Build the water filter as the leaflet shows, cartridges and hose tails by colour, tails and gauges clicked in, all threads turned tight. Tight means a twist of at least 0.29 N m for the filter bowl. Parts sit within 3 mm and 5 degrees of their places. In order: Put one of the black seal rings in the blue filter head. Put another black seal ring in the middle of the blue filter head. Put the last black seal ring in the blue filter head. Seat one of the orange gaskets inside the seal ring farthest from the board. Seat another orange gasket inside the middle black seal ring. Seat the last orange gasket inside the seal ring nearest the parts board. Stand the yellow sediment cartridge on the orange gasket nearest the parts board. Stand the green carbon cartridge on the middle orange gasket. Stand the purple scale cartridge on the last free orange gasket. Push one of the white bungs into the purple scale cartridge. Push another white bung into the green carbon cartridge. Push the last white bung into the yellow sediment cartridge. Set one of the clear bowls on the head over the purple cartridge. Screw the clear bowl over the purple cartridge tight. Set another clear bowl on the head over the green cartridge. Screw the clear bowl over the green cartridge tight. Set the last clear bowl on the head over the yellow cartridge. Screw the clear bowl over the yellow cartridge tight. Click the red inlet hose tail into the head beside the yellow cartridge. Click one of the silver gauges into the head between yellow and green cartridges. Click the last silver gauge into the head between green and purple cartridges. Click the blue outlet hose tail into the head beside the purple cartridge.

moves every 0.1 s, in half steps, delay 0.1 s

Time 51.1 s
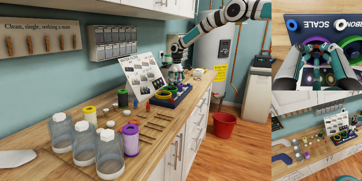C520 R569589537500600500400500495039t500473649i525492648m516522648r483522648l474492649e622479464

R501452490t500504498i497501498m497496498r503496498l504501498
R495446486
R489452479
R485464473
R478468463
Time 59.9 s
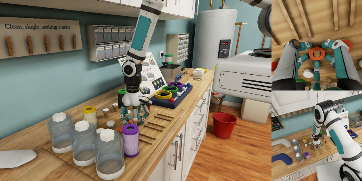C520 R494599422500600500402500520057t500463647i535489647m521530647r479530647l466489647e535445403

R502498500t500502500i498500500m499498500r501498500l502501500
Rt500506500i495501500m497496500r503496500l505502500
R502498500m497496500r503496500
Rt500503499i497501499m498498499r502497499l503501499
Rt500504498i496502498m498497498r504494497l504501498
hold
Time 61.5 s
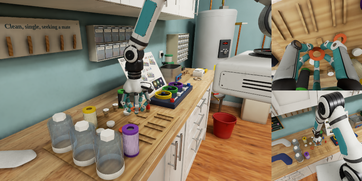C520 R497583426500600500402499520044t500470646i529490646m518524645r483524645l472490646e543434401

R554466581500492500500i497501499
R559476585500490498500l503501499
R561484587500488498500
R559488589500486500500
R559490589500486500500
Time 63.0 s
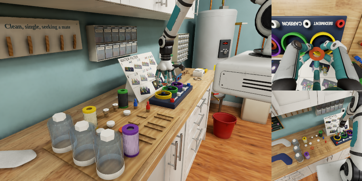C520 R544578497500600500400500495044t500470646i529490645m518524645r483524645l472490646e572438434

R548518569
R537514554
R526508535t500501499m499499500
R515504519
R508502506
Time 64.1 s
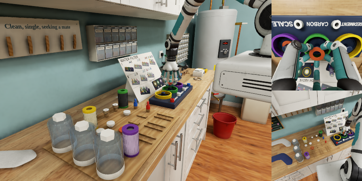C520 R554582514500600500400500494044t500470645i529491645m518524645r483524645l472491646e578448444

hold
Ri498501499
Rl503501499
R500498496
R498498496
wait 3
R502510498l502501499
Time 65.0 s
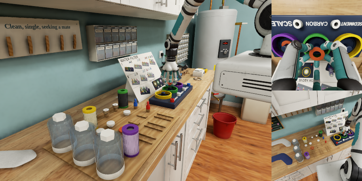C520 R554582513500600500400500494044t500470645i529491645m518524645r483524645l472491646e578448444

R502522498
R502526498i498500500
R500522498
R500518498
R500514498i498501499
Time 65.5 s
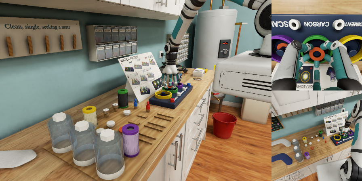C520 R554588513500600500400500494044t500470645i529490646m518524645r483524645l472491645e577452446

R502508498
Rr501499499
hold
Ri497501499
Ri498501499
Rt500501500i499500500m500499500l501500500
R502498498t500499500i501500500m500501500r500500501l499500500
Rm500501500r499501500
R500496498t500499500i501500500m500501500l499500500
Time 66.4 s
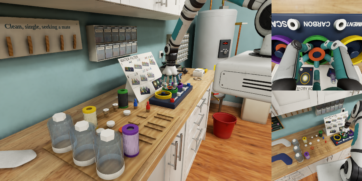C520 R554589514500600500400500494046t500469645i531490646m518525646r482524645l470491646e577453447

Rt500498500m501501500r499501500l499499500
R500494496
R500486496t500499500
R500480498
R502482498
R502486498
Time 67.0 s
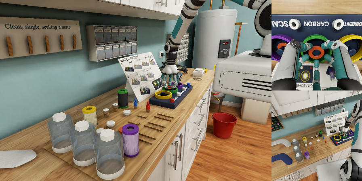C520 R554587513500600500400500494048t500468645i531490646m519526646r481525645l469490646e577451446

Rt500499500i501499500m501501500r499502500l498500500
Rt500498501i502499501m501502501r498503501
Rl497499501
Rt500498501m501502501r499502501
R500496498t500501501i499500501m500499501r500500501l500500501
R502494498t500504500i496501500m497496500r503497500l504501500
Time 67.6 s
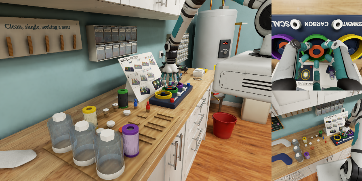C520 R554586513500600500400500494053t500466646i533489647m520528646r480528646l467489646e578450445

R502494500t500508500i492503500m495493500r505494500l508503500
R502494500t500506500i494502500m496495500r506492500l510503500
R500494498t500505500i495502500m497496500r503496500l505502500
Rt500505500i495502500m497496500r503496500l505502500
R500500498t500505498i493502497m496494497r503496497l506502497
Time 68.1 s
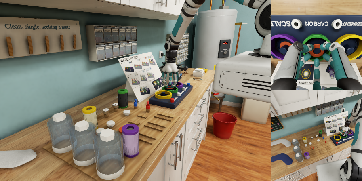C520 R554585514500600500400500494038t500473647i526491647m516522647r485521647l475492647e578450445

Rt500513494i482506491m489484491r511485491l518506491
R502500498t500501500i499500500m499499500r500499500l501500500
R502500498t500505498i493502497m495494497r504494497l507502497
R502502498t500494504i508497505m505507505r495507505l492497505
R502504498t500496502i505498503m504505503r497505503l494498503
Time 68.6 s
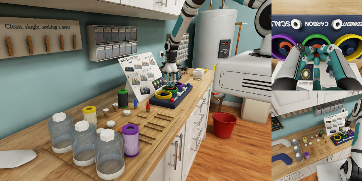C520 R554585513500600500400500494019t500481644i516495644m510513644r490514643l484495644e578450445

R500506498i506498503
R500514498
R502524498t500498501
R502532498t500498501r499501501l497500501
R502536496
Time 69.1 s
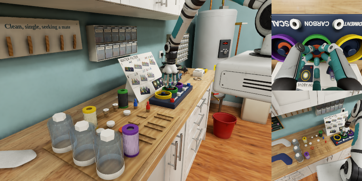C520 R554587514500600500400500494028t500478646i521493646m513518646r487518646l480493646e577452446

R502536496i502500501m501502501l496500502
R502534496t500497502
R502528496r499502501
R502530496l496500502
R500532496t500496502r498502502
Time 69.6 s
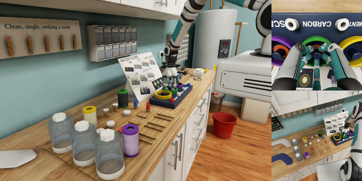C520 R554592514500600501400500494028t500478646i521493646m513518646r487518646l480493646e577455448

Ri503500502m501502502l495499502
hold
Rt500495502i503500502m501503502r498503502
R502526496t500493502i505499502m503505502r496505502l492499502
R502502496t500489502i509498502m505509502r494509502l488498502
R502476496t500484502i514497502m508513502r491513502l483496502
R502460498t500487500i518495501m511516501r489516501l481494501
R500454496t500495499i509497499m506508499r493510499l490496499
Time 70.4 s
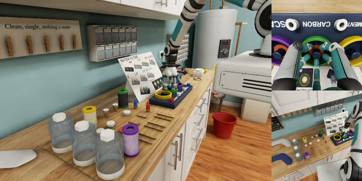C520 R554590513500600500400500494045t500468648i528491647m517524647r483524648l470491648e577454447

R497446488i503499499m502502499r498502499l499499499
R489434479i498500499m499498499r501498499l504500499
R476442459t500501500r502497500l504501500
R463458440500496500500
R452476421500490500500r501499500
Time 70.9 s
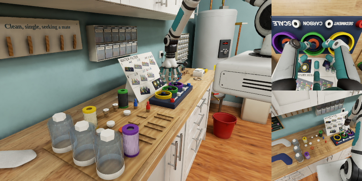C520 R551575509500600500400500494059t500463647i535489647m522530647r478531647l464488647e577442440

R445488411500484500500
R443498405498478500500
R443502405498474500500
R443506407500472500500
R443506407500470500500
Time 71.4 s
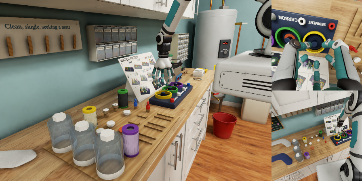C520 R536573485500600500403500477058t500463647i535489646m521530646r478530647l465489647e570433428

R443508407498470500500
R443510409498470502500
R443512407500472502500
R443514407500476500500
R443514409498480500500
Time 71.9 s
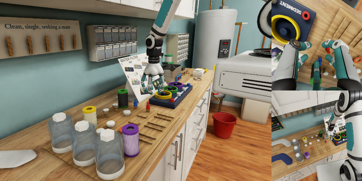C520 R519575460500600501413500451058t500463647i535489646m521530646r478530647l465489647e560430417

R443514409498482502500
R445514409500486502500
R445516409500490500500
R443516409498492500500
R443516411
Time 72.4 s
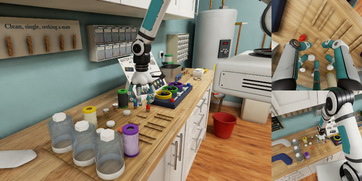C520 R503580434501600501421501439058t500463647i535489646m521530646r478530647l465489647e549431405

R445518413
R447518415
R454514425
R463510440
R476506461
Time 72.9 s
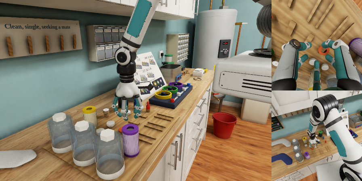C520 R487585411501600500422501437058t500463647i535489646m521530646r478530647l465489647e539436393

R485504477
R495500490
hold
hold
hold
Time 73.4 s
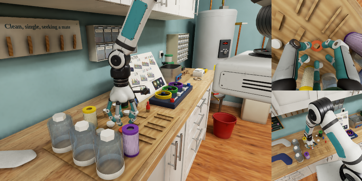C520 R483586405500600500422500437058t500463647i535489646m521530646r478530647l465489647e536438390

hold
hold
R504498502
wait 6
R504514500
R504530498
